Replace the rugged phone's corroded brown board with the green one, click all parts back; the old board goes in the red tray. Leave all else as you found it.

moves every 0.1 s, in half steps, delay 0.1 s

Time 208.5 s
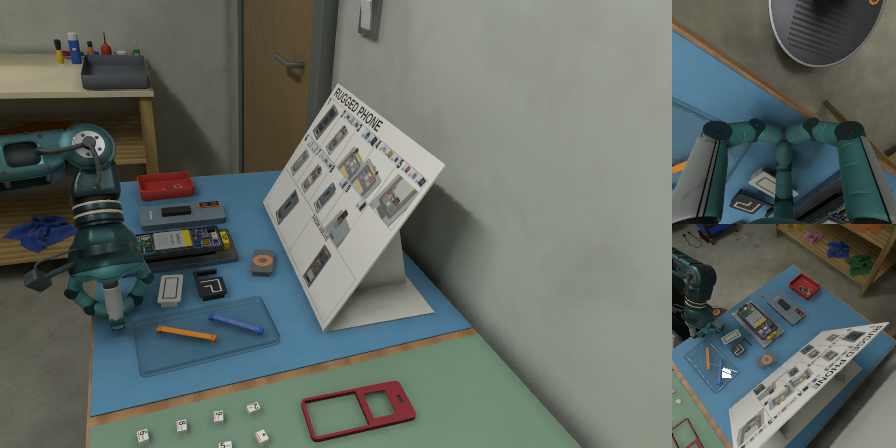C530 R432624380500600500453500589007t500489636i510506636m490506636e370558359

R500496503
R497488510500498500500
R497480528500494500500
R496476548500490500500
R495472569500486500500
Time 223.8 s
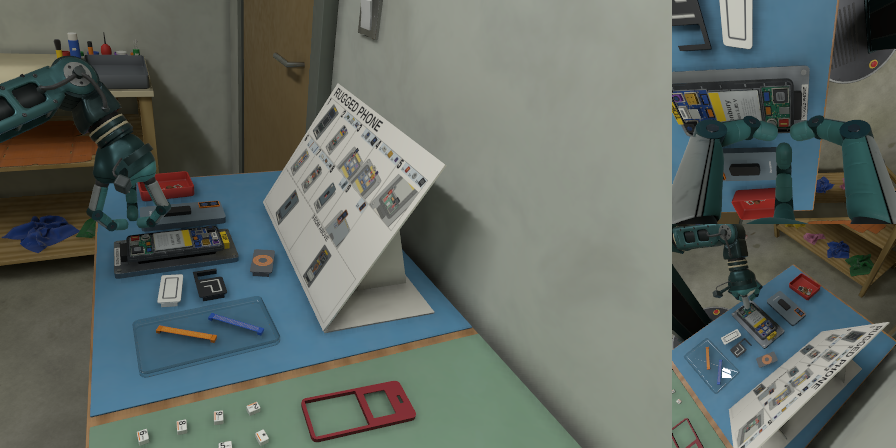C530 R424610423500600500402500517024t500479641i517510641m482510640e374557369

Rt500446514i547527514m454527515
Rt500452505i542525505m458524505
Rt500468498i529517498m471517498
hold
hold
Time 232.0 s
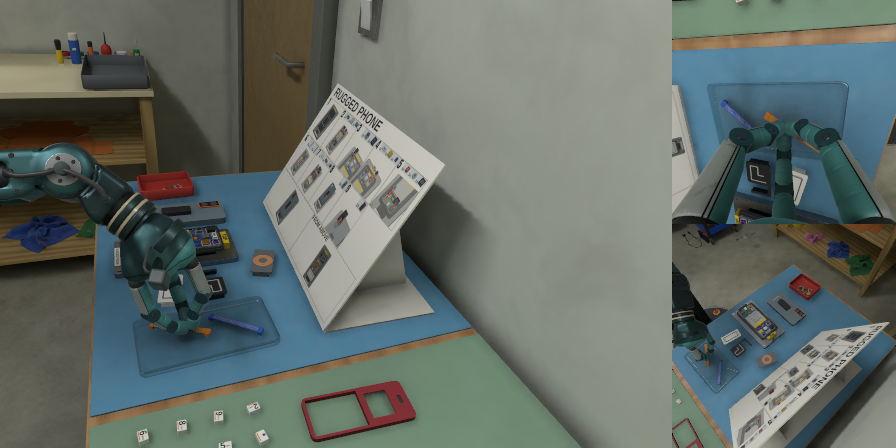C530 R460615374528596497405528512000t500493653i507504653m493504653e365558356

R482480544500488500500
R471482571500480500500t500505498i494497497m506497497
R463484588500474500500
R463486595500472500500t500504498i495497497m505497497
R463486595502470501500
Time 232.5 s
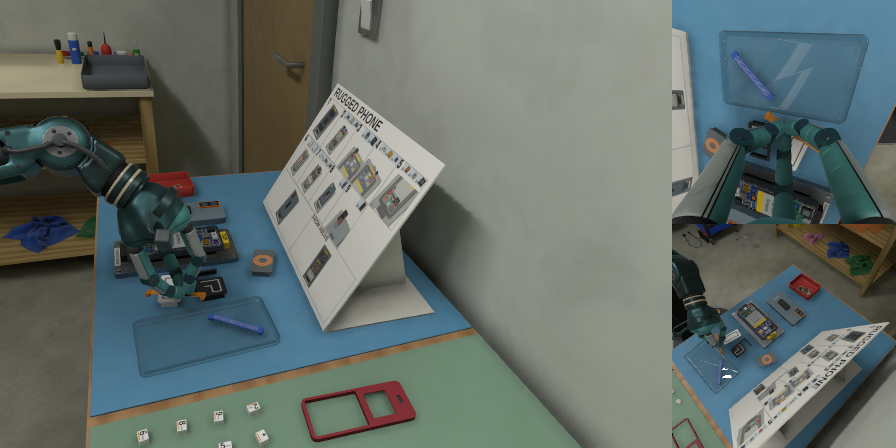C530 R453610391528596501404528495000t500493653i507504653m493504653e364558354

R464486596502468501500
R463486595502468501500
R463488595502470501500t500504497
R466492587502474501500
R472500577500480500500
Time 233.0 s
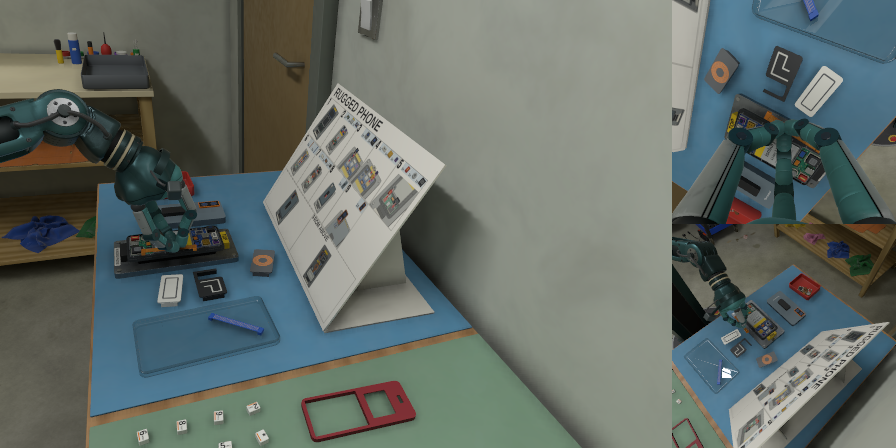C530 R444608413527596508408528472000t500493653i507504653m493504653e366558356

R476508557500486500500
R484510541502490501500
R490508523
hold
R499502502
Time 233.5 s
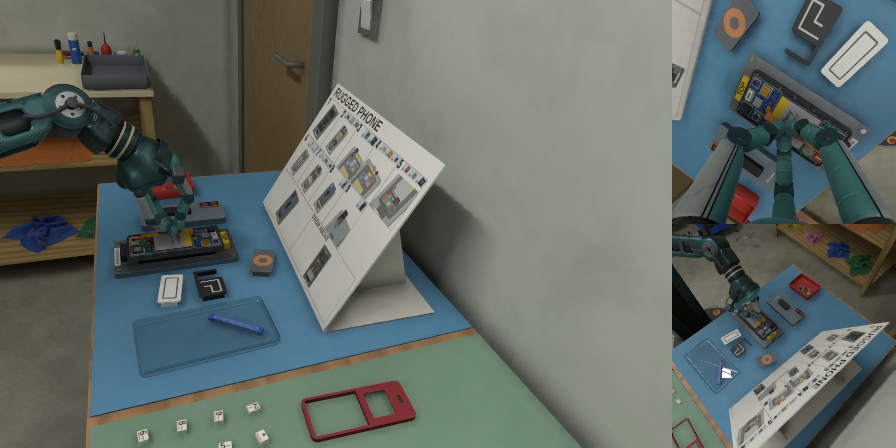C530 R440609425526596511411528463000t500493653i507504653m493504653e369558360

Ri495497497
Rt500504498
hold
R504500501
R510500503497502500500
R514500505496504502500
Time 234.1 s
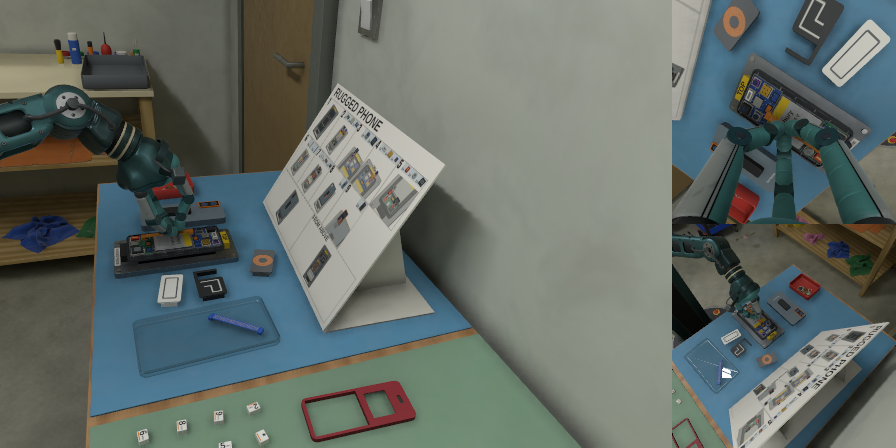C530 R440609425525596510411527464000t500493653i507504653m493504653e370558361

Ri496497497
hold
hold
hold
hold
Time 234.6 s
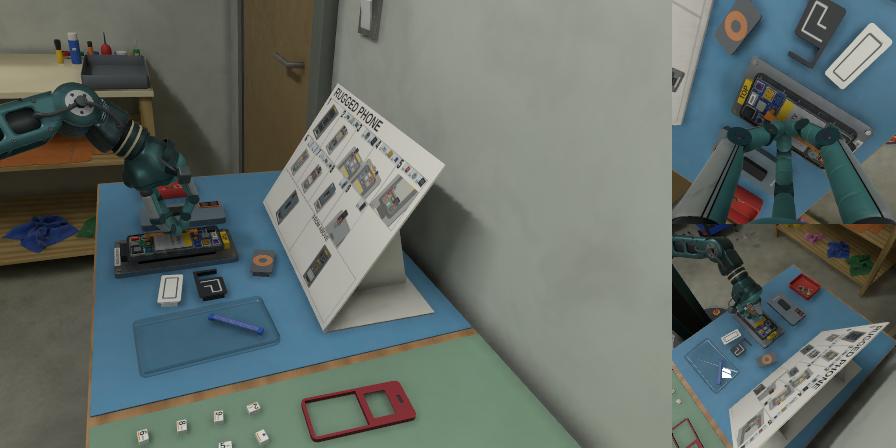C530 R441609426525596509410526464000t500493653i507504653m493504653e371558362

hold
hold
R500504500502498501500m504497497
R500508500502496501500t500503498
R500510500
R500508500
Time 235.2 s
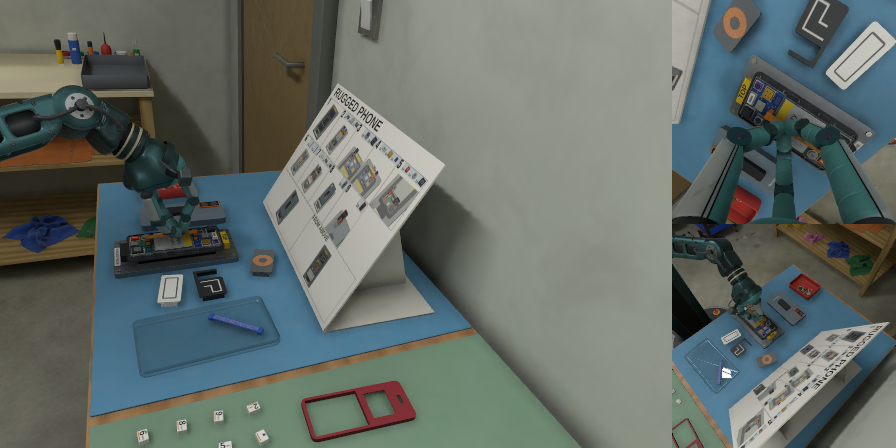C530 R441611426524597510411526463000t500492652i507504653m493504653e371558362

R500506500
R500506500
hold
R500502500
hold
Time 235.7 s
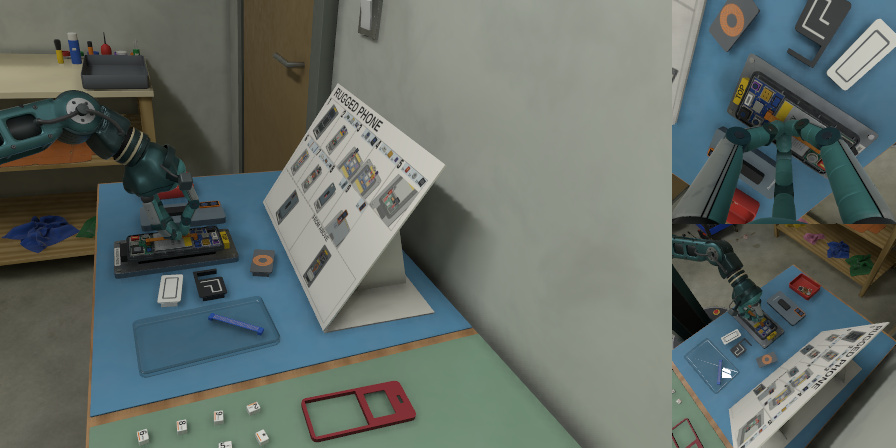C530 R441612426524597510411526463000t500492652i507504652m493504652e371558362

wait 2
Rt500502498i497498498m503498498
Rt500498499i501501499m499500499
Rt500493500i506503500m495503500
Rt500492500i507504500m494504500
Rt500494501
Ri503502501
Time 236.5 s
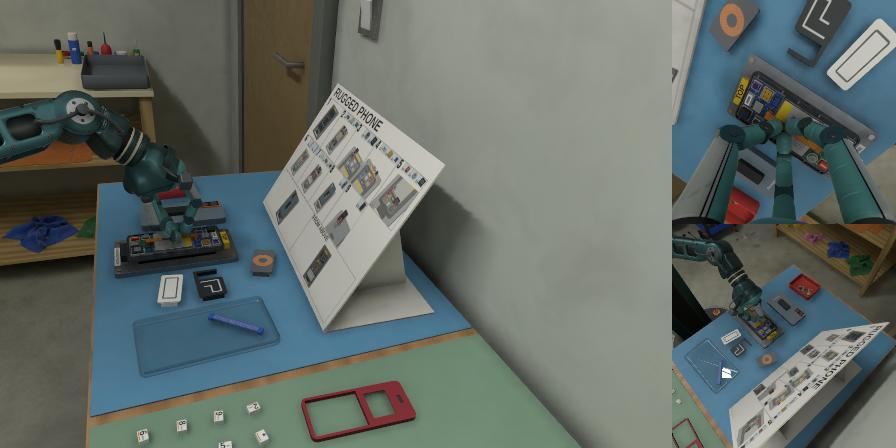C530 R441612426524597510411526463009t500487652i511506652m490506652e371558362

hold
Rt500501500i499500500
hold
Rm501500500
Rt500501500
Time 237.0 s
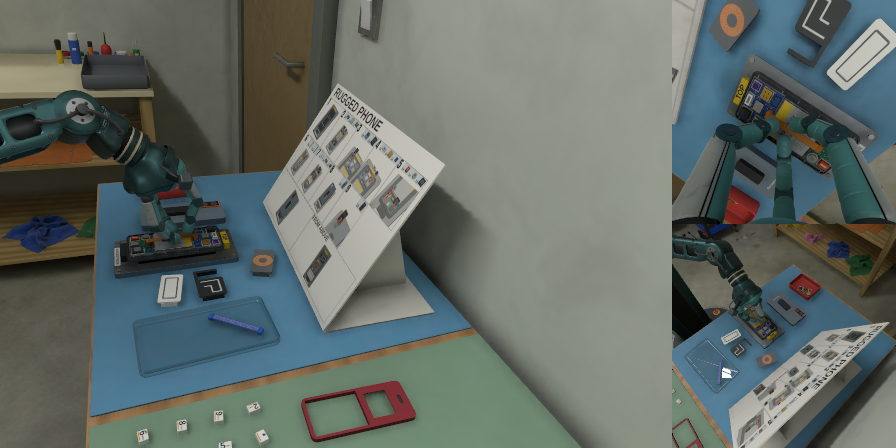C530 R441612426524597510411526463014t500485652i513508652m487508652e371558362

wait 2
R500498500
R500492500
R497490498497500508500
R491492496492500517500
R486496495491500526500
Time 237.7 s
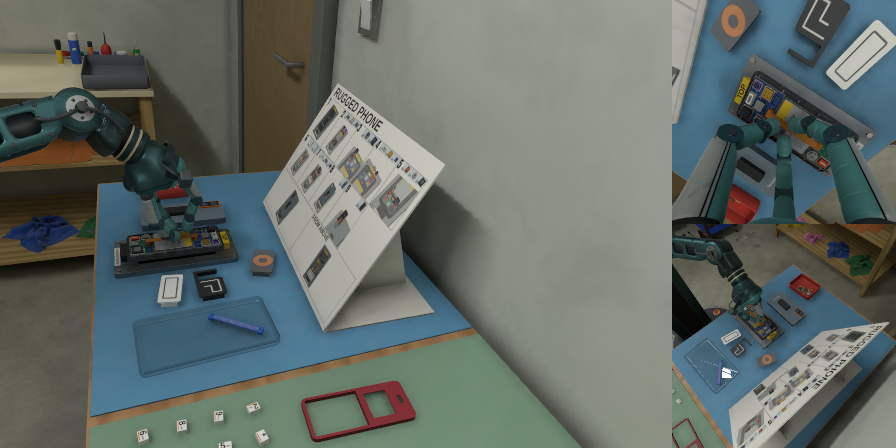C530 R441611426523597509410524463013t500486652i513508652m487507652e371558362

R482500494488500529500
R483502492489500527500
R485506493492500524500
R489508494494500518500
R494510498
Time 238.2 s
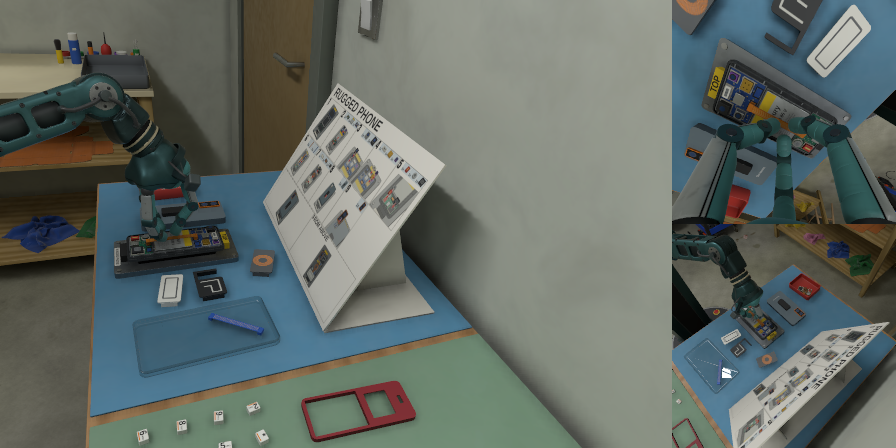C530 R436611424499600500408499462013t500486652i513508652m487507652e377557368

R498510499
R498512499
R498516499
R498518499t500498501
R497514498t500497502
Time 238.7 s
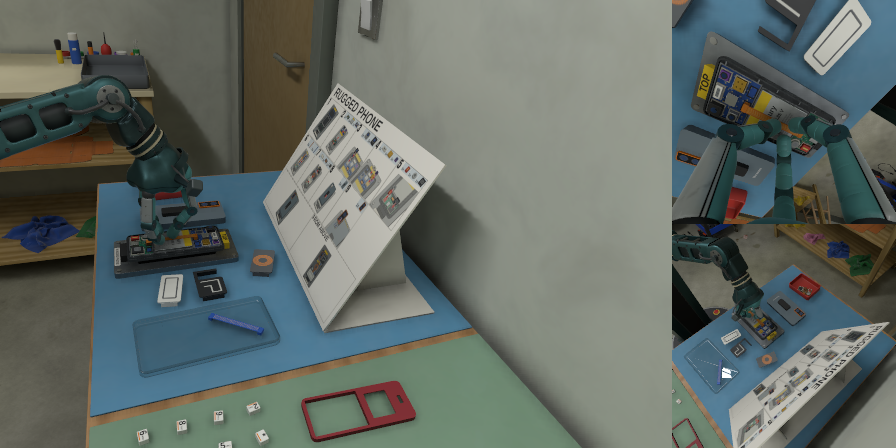C530 R436613424498600500408498462011t500488651i513508652m487507652e377557368

R494506498
R494498498t500495503
R497490498
R498488499
Rt500499500
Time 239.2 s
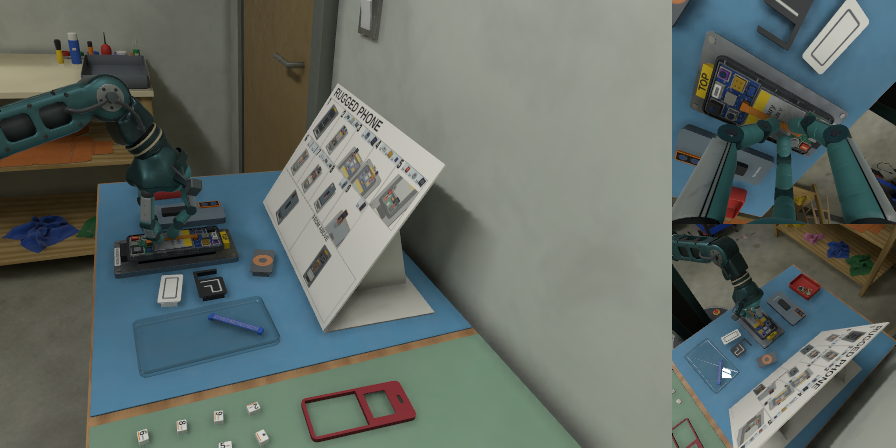C530 R436611423497600499408497462014t500484653i513507652m487507652e377557368

Rt500502499
hold
Rt500501499m499500500
R509496492500504500500t500499500i501500500
R521488479500508497500
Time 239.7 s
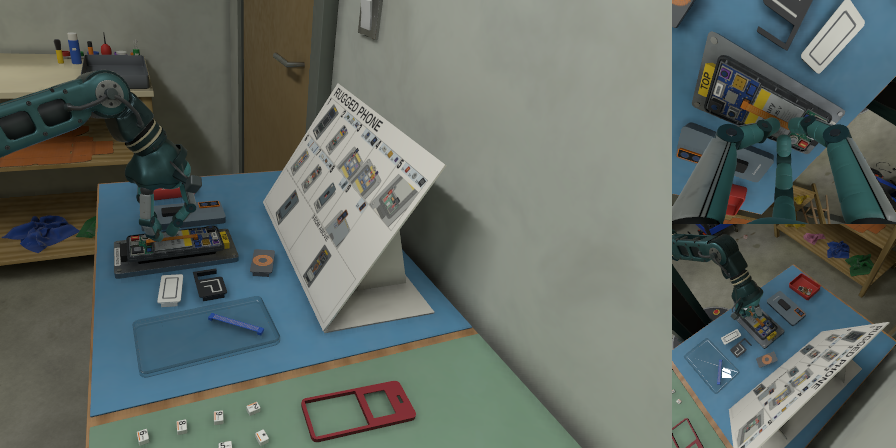C530 R436610423497600499407497462014t500485652i513507652m487508652e377557368

R540486458501516496500t500499500
R557490438499526494500
R569498427499534494500
R571506423500536493500
R571512423500538490500
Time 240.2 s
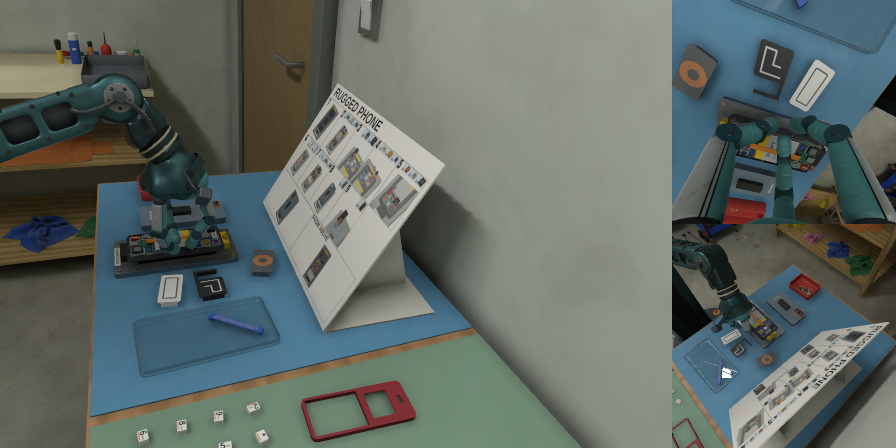C530 R448609410500600500402500481015t500484652i514508652m487508652e379557366

R571514423500540490500
R570514425499540492500
R571514423499538492500
R570514428499534492500
R563514434499528492500
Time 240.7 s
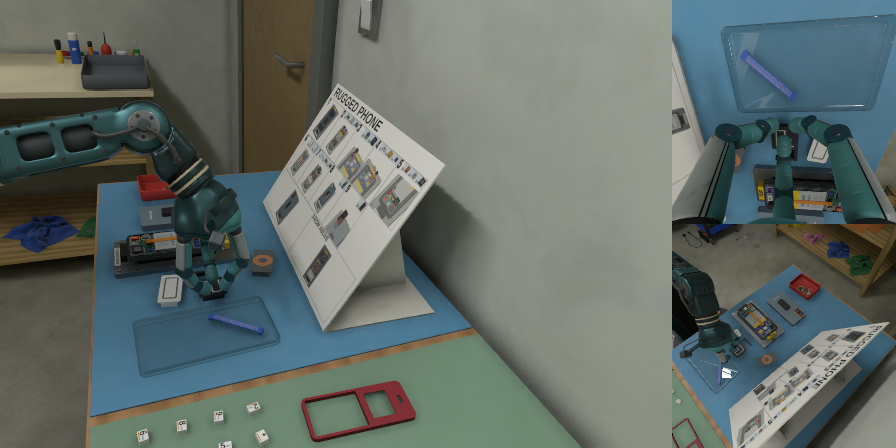C530 R469613388508600499402508518015t500484652i514508652m487508652e387555365

R549512449499520494500
R532510464500512497500
R519506479498506499500
hold
hold
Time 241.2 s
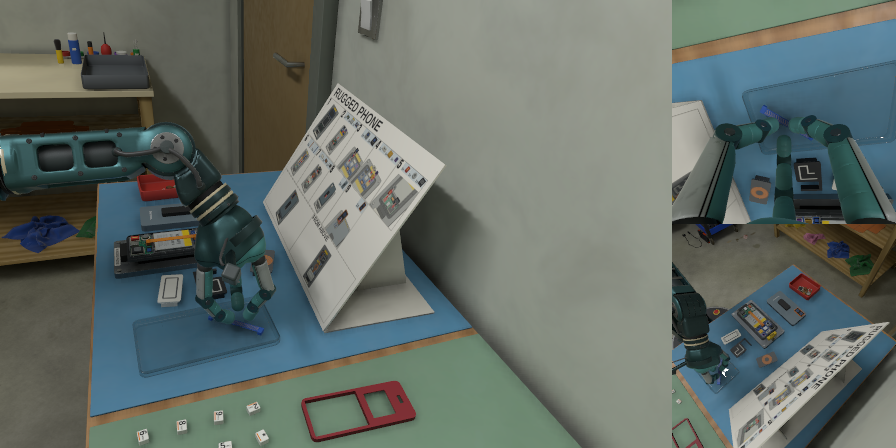C530 R477615380510599497405510528015t500484652i514508652m487508652e392554365

hold
hold
R500502500
R499510502
R499516502
R499518502
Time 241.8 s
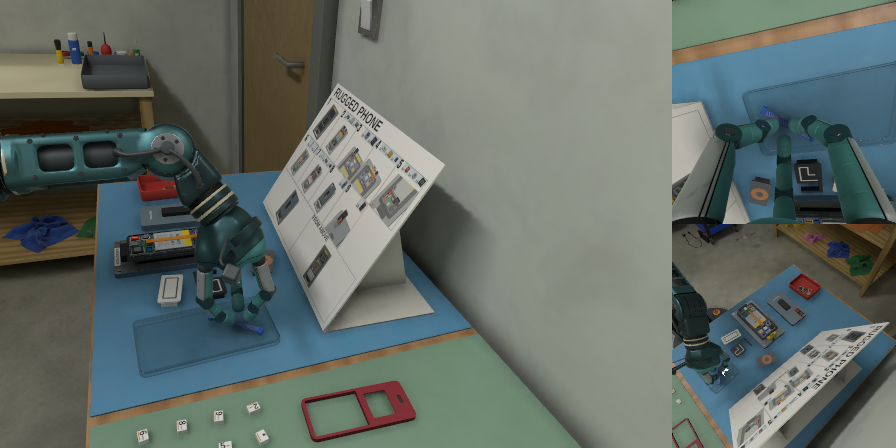C530 R476616380510599497405510528015t500484652i514508652m487508652e392554365

R500514500
hold
hold
hold
Rt500505500i496498500m504498500
hold
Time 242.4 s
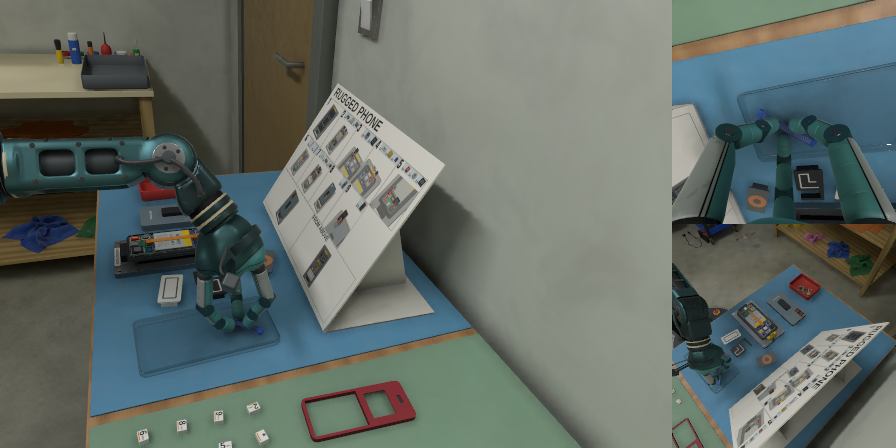C530 R476618380510599497405510528015t500484652i514508652m487508652e392554365

Rt500505500i496498500m504498500
Rt500505500i496497500m504497500
Rt500505500i496498500m504498500
Rt500505500i496497500m504497500
Rt500504500i495497500m505497500
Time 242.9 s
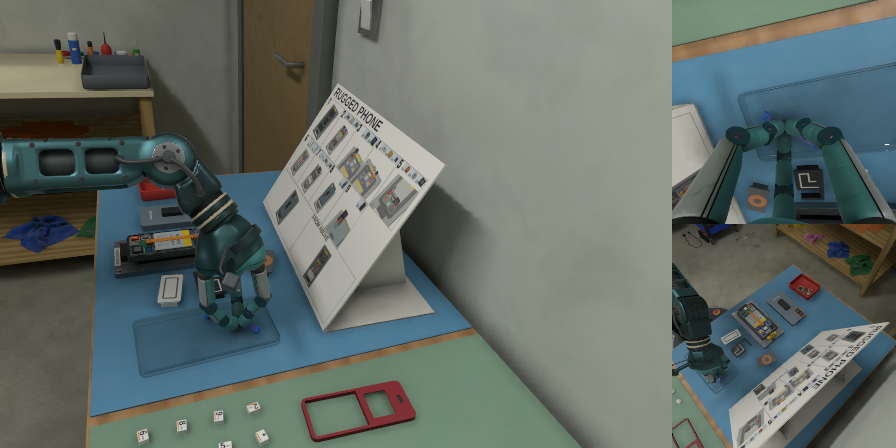C530 R477618380510599497405511528001t500492653i508505653m492505653e392554365

Rt500504498i495497497m505497497
Rt500508496i490494494m510494494
R500504500t500510495i489494493m511494493
Rt500509496
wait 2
R497498500497502490500
R496496502495500481500
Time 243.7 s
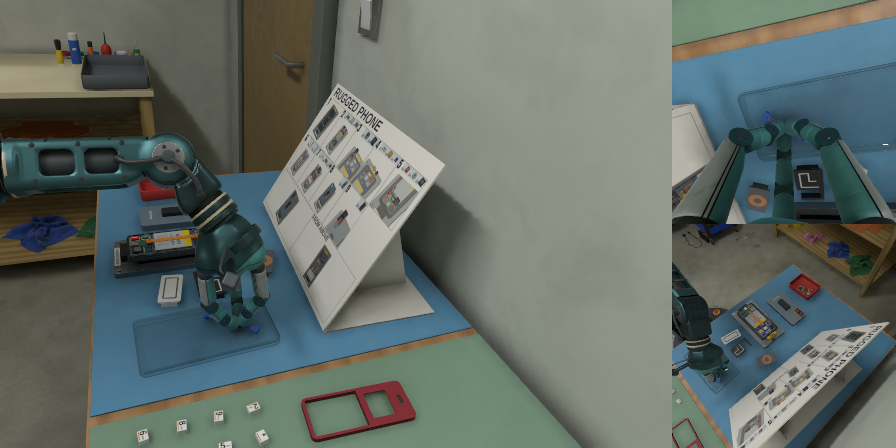C530 R477618380510599497405511528000t500493653i507504653m493504653e392554365

R495492504493500477500
R496490502494500478500
R497488500497500485500
R496488502
R490484513500494500500
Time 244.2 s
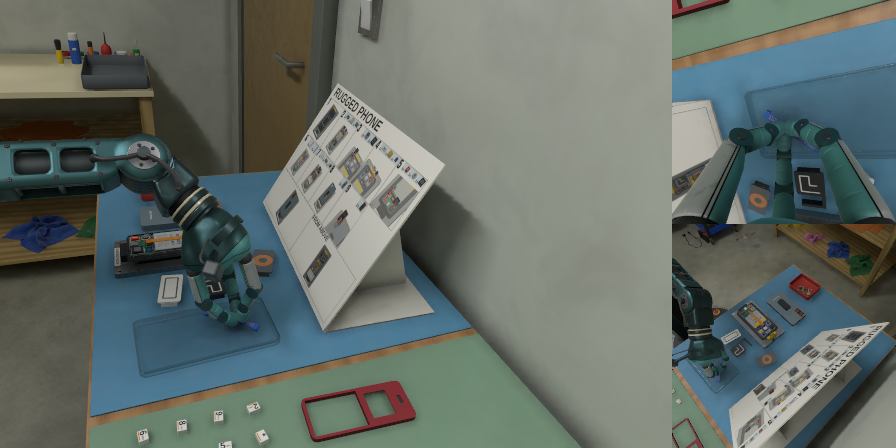C530 R476616380527596492408528528000t500493653i507504653m493504653e384556364

R477482527499486502500
R458482548500476500500t500506497i493496496m507496496
R443484565500470500500t500505498i494496497m506496497
R435488572500464500500i494497497m506497497
R439488570500462500500t500505498
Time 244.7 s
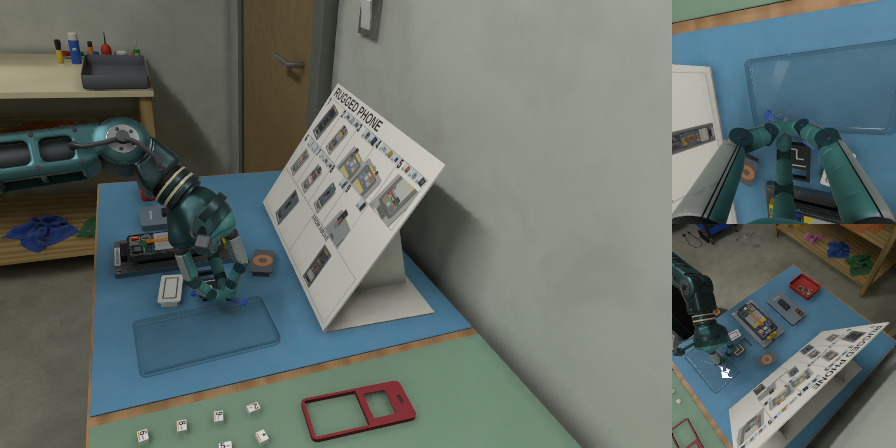C530 R467611391528596497405528511000t500493653i507504653m493504653e376558362

R442490566502462501500t500505497
R443490568502462501500
R442490569502464501500
R439490570502464501500i495497497
R444492563502468501500t500504498m505497497
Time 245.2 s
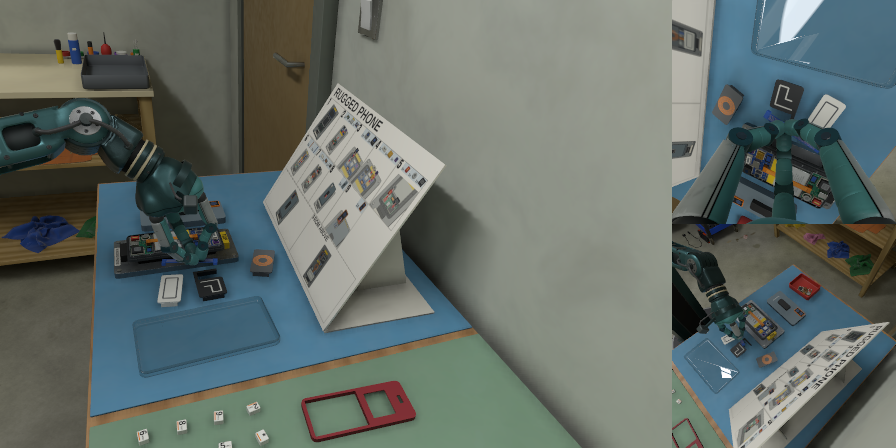C530 R451609409527596506406528479000t500493653i507504653m493504653e369558358

R452498556500474500500
R466504542500484500500
R478508526502490501500
R490508513
hold
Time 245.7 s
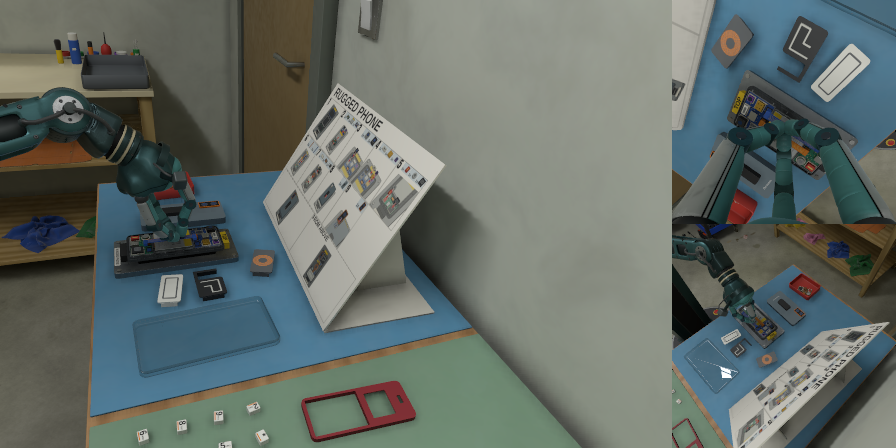C530 R442609420526596511411528464000t500493653i507504653m493504653e368558358

R500500500500500500500
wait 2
R500500500
R503500502498500499500
R508500506497502498500
R508500506497502498500
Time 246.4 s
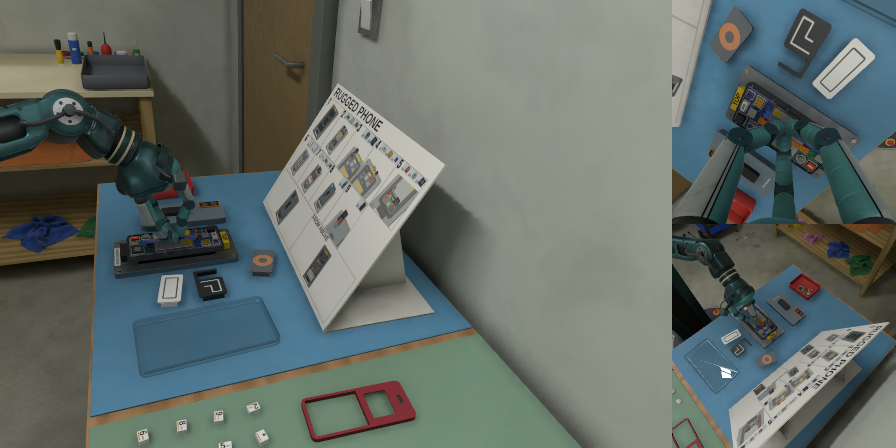C530 R442609421526596510411528463000t500493653i507504653m493504653e368558359

R505500504
hold
hold
Rt500504497
R500504500497502500500i496497497
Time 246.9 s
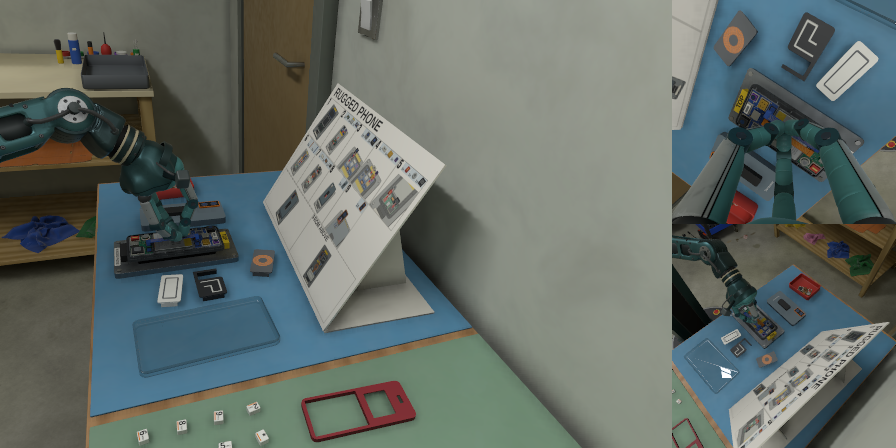C530 R443609421527596509411528464000t500493653i507504653m493504653e369558359

R502508501m504497497
R502510501t500504498
R502510501499500502500
R500508500
R500506500
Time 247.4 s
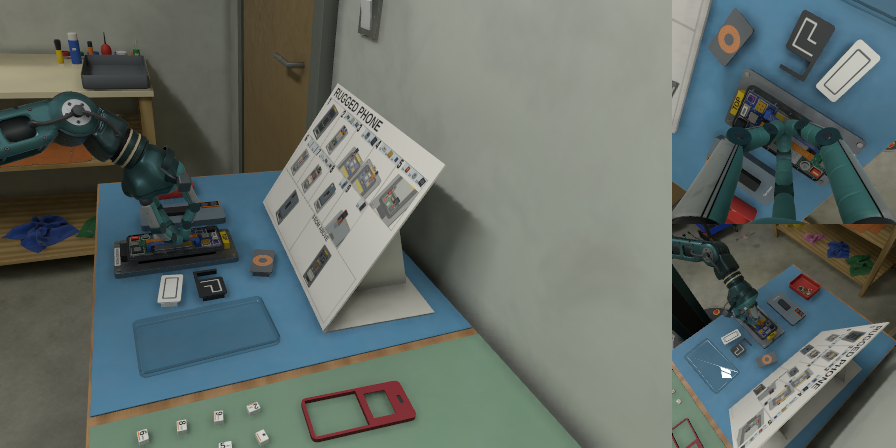C530 R443611421526596507411527464000t500492652i507504653m493504653e370558360

hold
R498504499
hold
R500502500
hold
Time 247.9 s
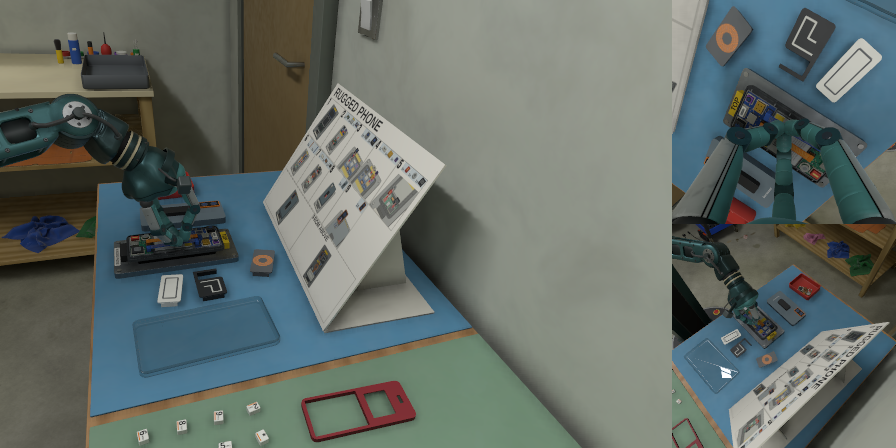C530 R443612421526596507411527464000t500492652i507504653m493504652e370558360

hold
Rt500502498i497498498m503498498
Rt500498499i501501499m499501499
Rt500493500i506503500m494504500
Rt500492500i507504500m492504500
hold
Ri504502501m495503501
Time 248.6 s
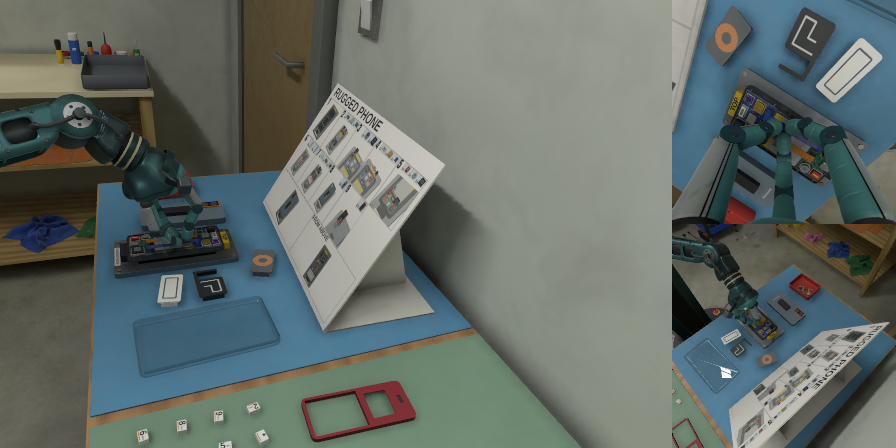C530 R443612421526596507411527464011t500486652i511507652m489506651e370558360

hold
Rt500501500m498501502
Ri501500501
Ri500500501
Rm499501502
Ri499500500m500500501
hold
hold
hold
hold
hold
hold
Rm498501501
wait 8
R501496498t500494501i505503500m492505501
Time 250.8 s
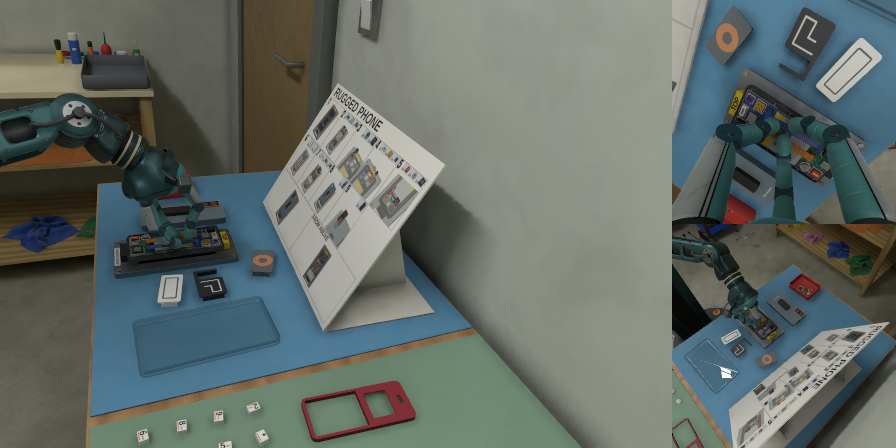C530 R443612421526596507411527464013t500485652i513507653m488507652e370558360

R500490500502502501500t500492501i508504500m488507501
R500490500504510508500m488507500
R499492502503520515500t500496500m496502500
R499496502504524521500m501500500
R498498503506526522500m503498500
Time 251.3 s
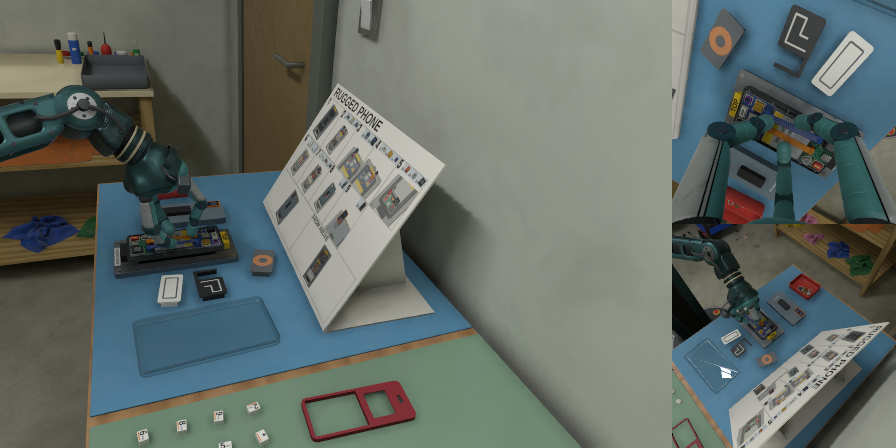C530 R442610421518598507405519475032t500477653i520512653m477513653e372558363

R497500500506526522500
R499498502504526521500m501499499
R497500500504526521500
R497500500506524522500
R494502501504522521500
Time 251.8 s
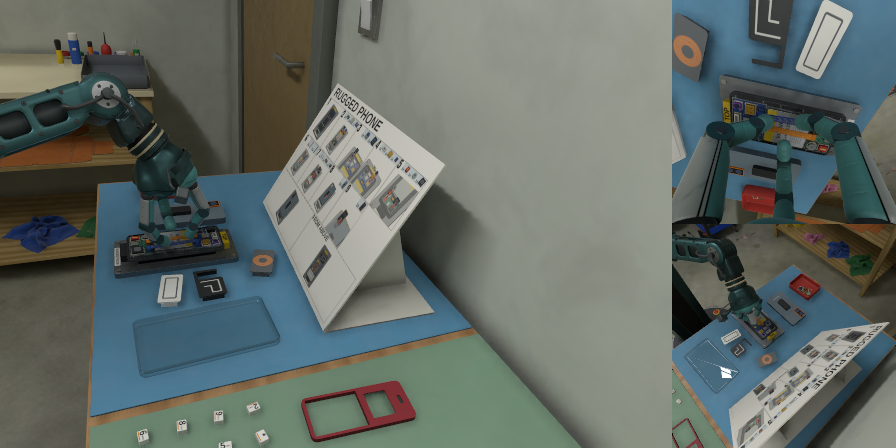C530 R441610422503600509400503496030t500476653i520512653m480512652e376557367

R493502502504520518500
R496502502503512510500
hold
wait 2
R498504499
R498508499
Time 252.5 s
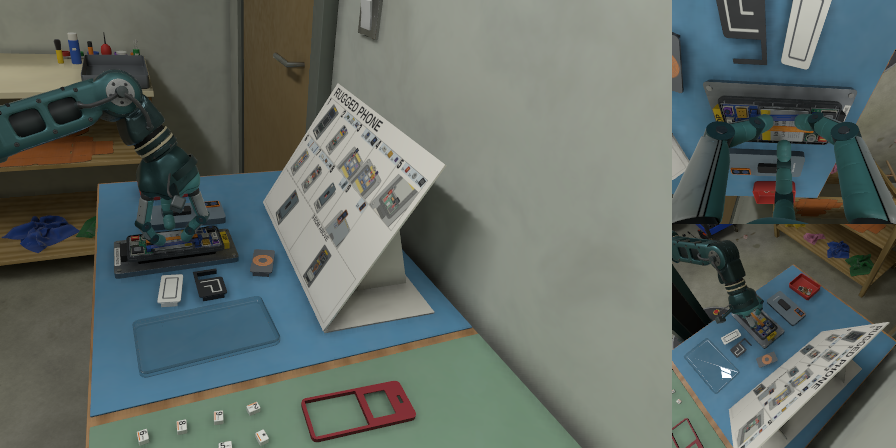C530 R440611422494599512400493507031t500476653i520512653m480512652e380556369

R498510499
R499506502500502500500
R500506503500504500500
R500506503500506500500
R500506503500506500500
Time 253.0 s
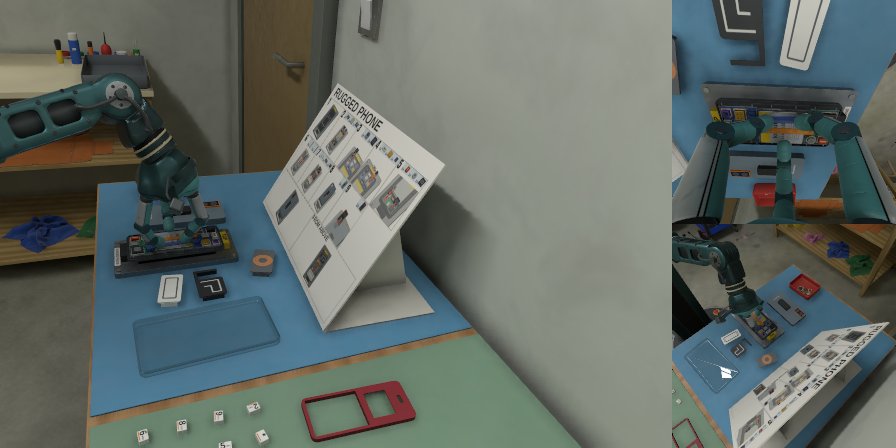C530 R440612422494599512401493509030t500477653i520512652m480512652e380556370

R500506503500508500500
R500506503502508501500
R500506503502506501500
R500504503500504500500
R499506502
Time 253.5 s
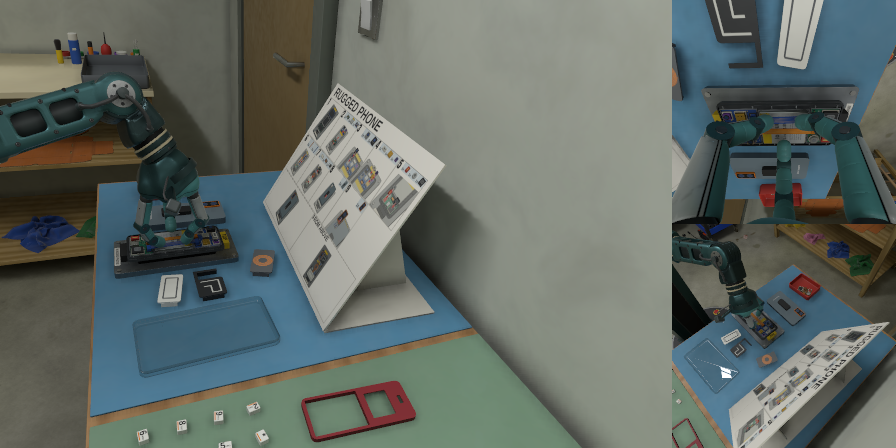C530 R440612422495599513401493514030t500477652i521512652m480512652e380556370

R499510502
R499516502502498501500
R499520502t500499500
R499522502
R499516502
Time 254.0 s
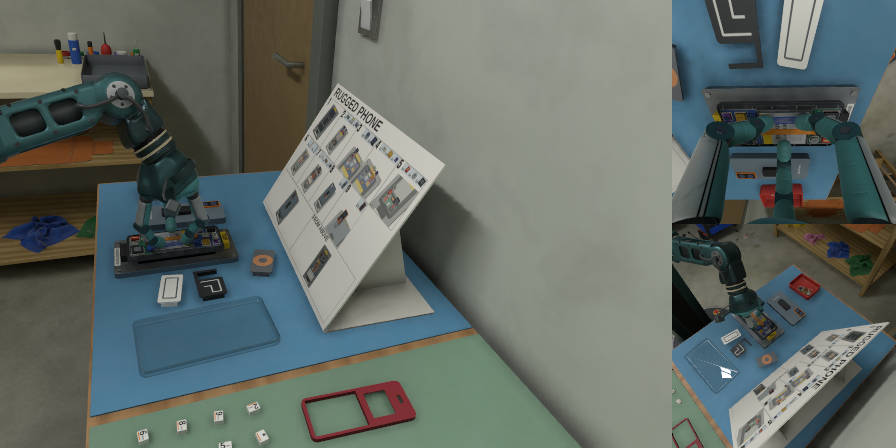C530 R440612422496599513401494514030t500477652i521512652m480512652e380556370

R499508502m501500500
R499498502t500503499i496498499m505497498
R499490502t500506498i493496497m508495496
R499490502i493496497
Rt500497502i503502502m496502502
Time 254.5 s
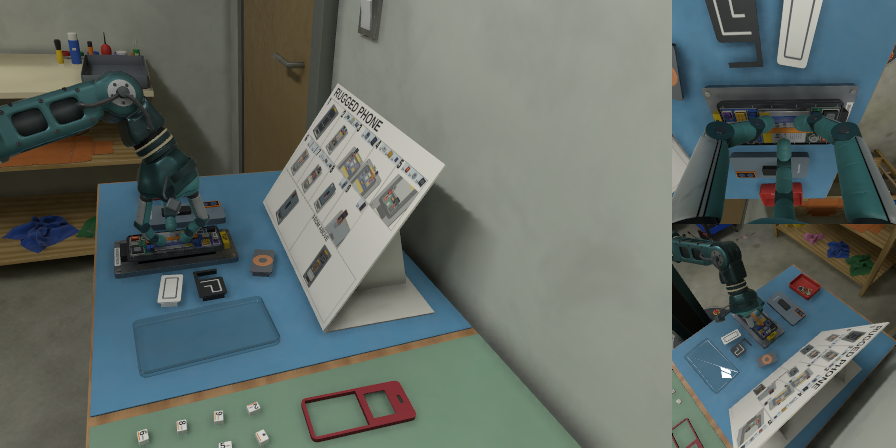C530 R440611422495599513401493514021t500480651i516509650m485509650e380556370

Rt500495502i505503503
hold
hold
hold
R501502498500502500500
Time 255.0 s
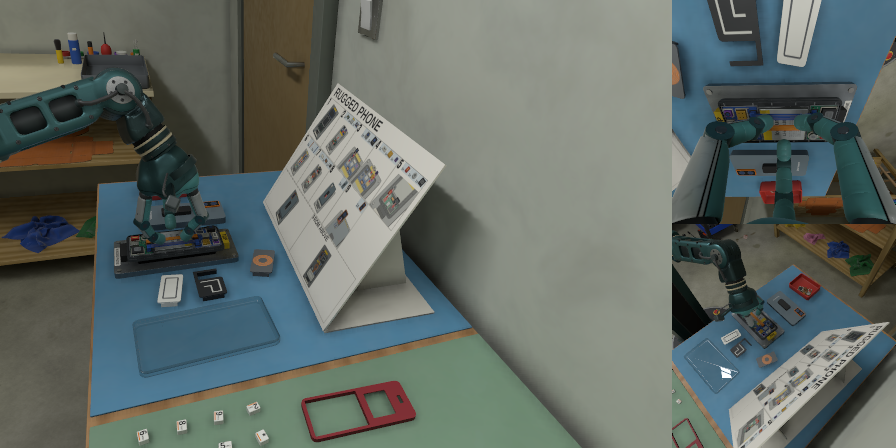C530 R440610422495599513401493514030t500476652i520511652m480511653e380556370

hold
hold
hold
R500504500
R499506502
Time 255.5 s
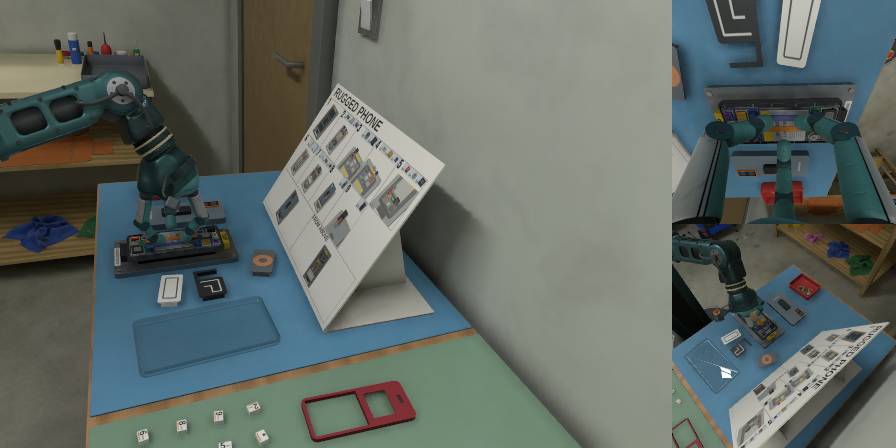C530 R440611422495599513401493515030t500476652i520512653m480512653e380556370

R498508499
R498506499
R500506500500498500500
hold
hold
